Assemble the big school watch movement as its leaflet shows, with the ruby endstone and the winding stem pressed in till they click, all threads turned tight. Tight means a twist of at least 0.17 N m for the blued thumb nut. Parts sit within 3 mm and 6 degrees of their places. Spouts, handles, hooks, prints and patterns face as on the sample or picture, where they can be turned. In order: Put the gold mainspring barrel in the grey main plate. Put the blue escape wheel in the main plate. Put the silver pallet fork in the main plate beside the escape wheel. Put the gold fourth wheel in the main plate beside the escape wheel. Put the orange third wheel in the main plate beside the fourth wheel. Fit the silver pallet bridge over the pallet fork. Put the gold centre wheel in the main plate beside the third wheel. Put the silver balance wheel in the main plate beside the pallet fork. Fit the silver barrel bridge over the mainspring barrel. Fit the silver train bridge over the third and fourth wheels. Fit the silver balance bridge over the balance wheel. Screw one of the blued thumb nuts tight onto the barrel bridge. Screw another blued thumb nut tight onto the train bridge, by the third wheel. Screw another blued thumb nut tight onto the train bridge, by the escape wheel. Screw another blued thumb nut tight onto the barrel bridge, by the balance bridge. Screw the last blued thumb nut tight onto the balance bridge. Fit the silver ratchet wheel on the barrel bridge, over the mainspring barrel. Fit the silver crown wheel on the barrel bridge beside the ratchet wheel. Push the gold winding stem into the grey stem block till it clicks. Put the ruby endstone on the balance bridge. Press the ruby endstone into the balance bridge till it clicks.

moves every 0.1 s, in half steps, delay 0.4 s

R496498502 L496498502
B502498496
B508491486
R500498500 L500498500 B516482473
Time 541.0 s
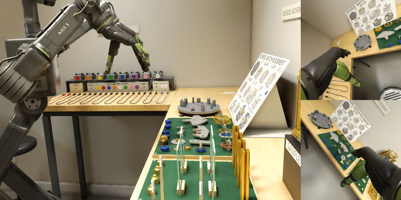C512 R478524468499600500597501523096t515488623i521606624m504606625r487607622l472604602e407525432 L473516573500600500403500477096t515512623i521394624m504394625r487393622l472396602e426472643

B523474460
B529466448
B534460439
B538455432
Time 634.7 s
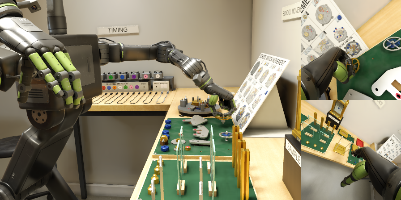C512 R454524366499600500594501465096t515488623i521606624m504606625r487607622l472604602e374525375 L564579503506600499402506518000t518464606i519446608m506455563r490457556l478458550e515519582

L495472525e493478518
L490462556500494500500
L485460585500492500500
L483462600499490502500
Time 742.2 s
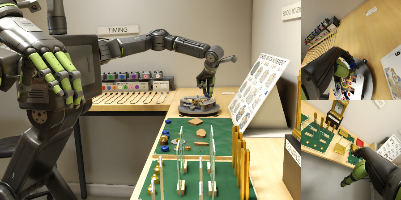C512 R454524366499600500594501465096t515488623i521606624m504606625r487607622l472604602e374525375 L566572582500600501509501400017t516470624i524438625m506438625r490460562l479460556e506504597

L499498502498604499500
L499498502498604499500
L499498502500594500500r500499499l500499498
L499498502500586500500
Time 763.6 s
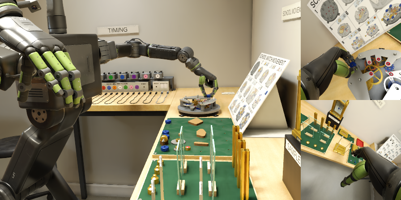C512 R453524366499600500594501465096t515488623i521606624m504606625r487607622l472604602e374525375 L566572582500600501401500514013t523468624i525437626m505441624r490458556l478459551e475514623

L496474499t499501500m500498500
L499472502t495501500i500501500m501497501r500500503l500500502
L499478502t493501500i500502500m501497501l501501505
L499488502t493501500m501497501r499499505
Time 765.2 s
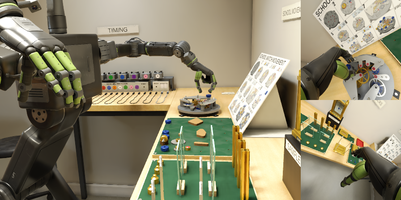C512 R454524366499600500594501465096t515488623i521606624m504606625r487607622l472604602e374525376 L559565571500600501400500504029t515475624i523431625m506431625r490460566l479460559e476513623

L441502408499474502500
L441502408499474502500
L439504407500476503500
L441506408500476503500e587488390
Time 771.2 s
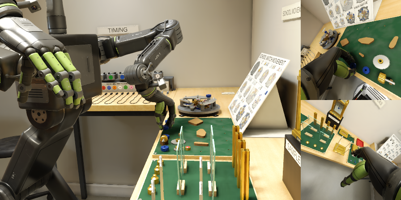C512 R454525366499600500594501465096t515488623i521606624m504606625r487607622l472604602e374525375 L508579490500600499423500436017t515471624i524439626m506439625r490458558l478459552e518497535

L561464583500502500500
L563466584500502500500t501490498m500503499r500499499l500499499
L561466583500502500500e477484608
L561470583501504498500e471488603
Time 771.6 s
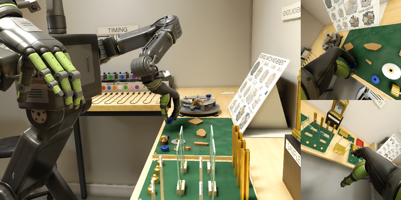C512 R454524366499600500594501465096t515488623i521606624m504606625r487607622l472604602e374524375 L516572500500600499422500437017t515471624i524439626m506439625r490458557l478459552e518491550

L563472584e466498599
L564478586500502500500e463504593
L565482589500502500500
L566486587
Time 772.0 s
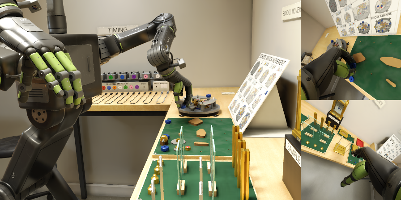C512 R454525366499600500594501465096t515488623i521606624m504606625r487607622l472604602e374525376 L530565519500600500421500439017t515471625i524439626m506439625r490457556l478458551e513488574

L565492589500502497500e462542575
L563496587501504498500e464544566
L565500589e467542553
L566502587500502500500
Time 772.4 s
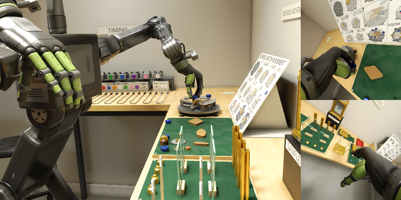C512 R454524366499600500594501465096t515488623i521606624m504606625r487607622l472604602e374525375 L543561535500600500420500440017t515471625i524439626m506439625r490457556l478458551e507489590

L566504587498502499500
L559508579500504497500
L548518567
L533526545
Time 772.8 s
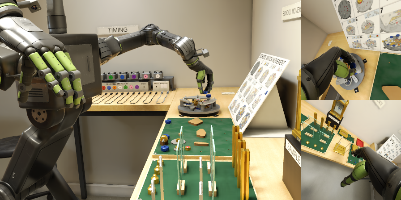C512 R454525366499600500594501465096t515488623i521606624m504606625r487607622l472604602e374525376 L557561554500600500419500441017t515471625i524439626m506439625r490457556l478458551e499498604

L515528520
L502522504
hold
hold
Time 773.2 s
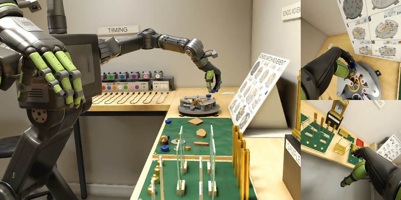C512 R454524366499600500594501465096t515488623i521606624m504606625r487607622l472604602e374525375 L570564570500600500418500443017t515471625i524439626m506439625r490457556l478458551e494503610

hold
hold
hold
hold
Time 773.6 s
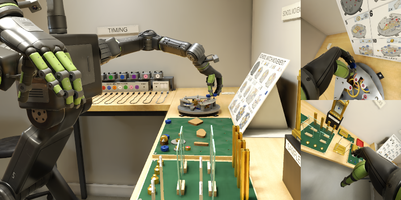C512 R454524366499600500594501465096t515488623i521606624m504606625r487607622l472604602e374525375 L571568571500600500418500443017t515471625i524439626m506439625r490457556l478458551e495504610

L498498499
Lt502491498i498507498r500500499
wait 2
L497502500
L497506500
L497508500
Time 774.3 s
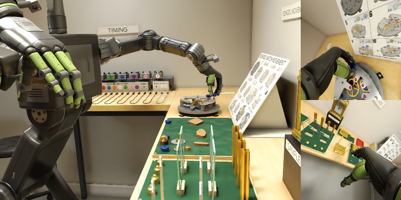C512 R454524366499600500594501465096t515488623i521606624m504606625r487607622l472604602e374525375 L571568571500600500418500443017t516471625i524439626m506439625r490457556l478458551e495504610

L499506502
L497504503
hold
L497504503502500501500
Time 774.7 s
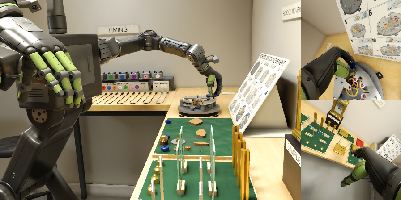C512 R454524366499600500594501465096t515488623i521606624m504606625r487607622l472604602e374525375 L570569570500600500418500443017t516471625i523439626m506439625r490457556l478458551e495505609

hold
L497502503t500491498m500501500
L497498503
L496494505
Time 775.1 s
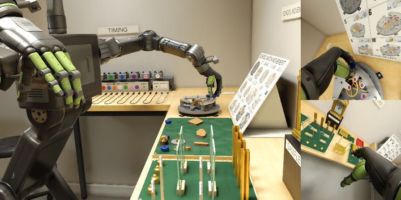C512 R454524366499600500594501465096t515488623i521606624m504606625r487607622l472604602e374525375 L570570570501600500418501443017t516471625i523439626m506440625r490457556l478458551e495505609

L496494505
Lt500493498i500506498r500500501
L499500502l501501501
L500502500r500500502
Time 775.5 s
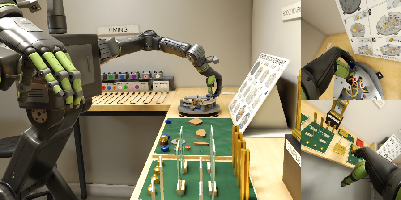C512 R454524366499600500594501465096t515488623i521606624m504606625r487607622l472604602e374525375 L570569571500600501418501443017t516471625i523439626m506439625r490457556l478458551e495505609

L499504502l501501501
L499504502
hold
hold
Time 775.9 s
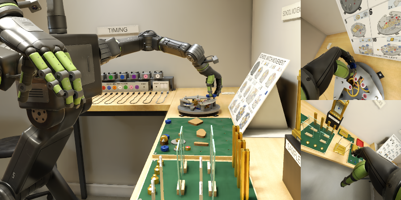C512 R454524366499600500594501465096t515488623i521606624m504606625r487607622l472604602e374525375 L570569571500600501418500443017t515472625i525440625m506439626r490457557l478459552e495505610

hold
L499498502
L499500502
hold
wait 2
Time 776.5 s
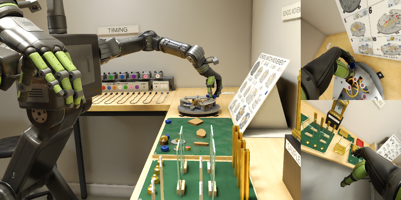C512 R454524366499600500594501465096t515488623i521606624m504606625r487607622l472604602e374525375 L570570571500600501418501443017t515472625i525440625m506439626r490457558l479459552e495505610

L499498502500520500500t502491498r500501500l500500501
L500498500500542500500
L498498499498568499500i498505499
L498498499498588499500t500491498r500500499l500500499
L499498502498590499500
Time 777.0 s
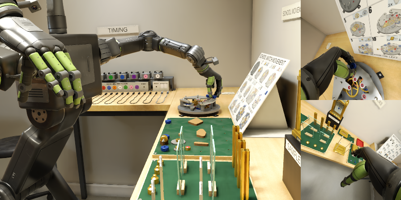C512 R454524366499600500594501465096t515488623i521606624m504606625r487607622l472604602e374525375 L570571571500600501418501443017t515472625i525440625m506439626r490457558l479459552e495505609

L499500502500584500500i499506498
L500498500501576498500t500491498i499507498m500502499r500499499l501499499
L497498500500572500500t500490498m500503499
L497500500500570500500t499489497l500499499
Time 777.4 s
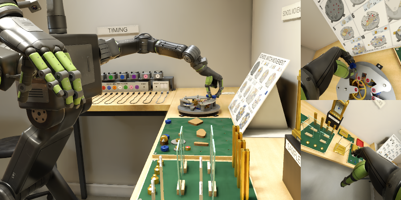C512 R454524366499600500594501465096t515488623i521606624m504606625r487607622l472604602e374525375 L570571571499600501400500495017t516471625i524439626m506439626r490458558l478459553e485510618

L499500502500570500500i499508497
L497498500500572500500r500500499
L497498500500578500500
L499498502500582500500e550494461
